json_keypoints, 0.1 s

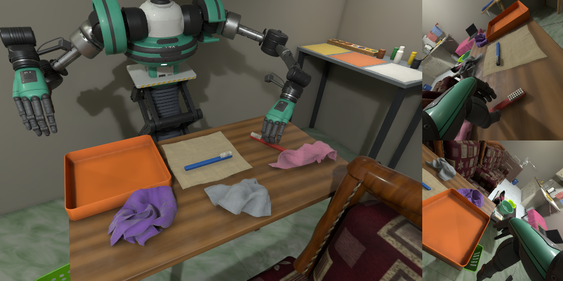R 399 -443 191, 0 0 -100, 100 0 0, 96, tips 15 -12 123, 21 106 124, 4 106 125, -13 107 122, -28 104 102. L 557 206 39, -1 -1 -100, -37 93 0, 27, tips 15 -26 124, 21 -68 125, 4 -68 125, -12 -69 122, -28 -70 109. Base. Camera 1140 -333 541, -73 38 -56, 46 89 1
{"right": {"points": [398.9, -443.0, 311.4, 340.8, -443.0, 191.4, 456.8, -443.0, 191.3], "thumb": [14.9, -12.0, 123.1], "index": [21.1, 105.6, 124.2], "middle": [3.9, 106.3, 125.3], "ring": [-12.6, 106.7, 121.6], "little": [-28.1, 104.3, 102.2]}, "left": {"points": [558.2, 207.5, 159.1, 548.1, 228.2, 39.0, 565.3, 184.5, 39.2], "thumb": [14.9, -26.1, 124.0], "index": [20.6, -67.9, 125.4], "middle": [3.8, -68.3, 125.1], "ring": [-12.4, -68.8, 121.6], "little": [-28.0, -70.0, 109.1]}, "base": [0.0, 0.0, 0.000]}

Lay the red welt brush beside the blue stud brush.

{"right": {"points": [398.9, -443.2, 311.5, 340.9, -443.1, 191.5, 456.9, -443.1, 191.4]}, "left": {"points": [558.3, 207.3, 150.7, 548.3, 228.2, 30.6, 565.6, 184.4, 30.8], "thumb": [15.0, -25.9, 124.0], "middle": [3.8, -68.4, 125.1], "ring": [-12.4, -68.9, 121.6], "little": [-28.0, -70.2, 109.1]}, "base": [0.1, 0.0, 0.000]}
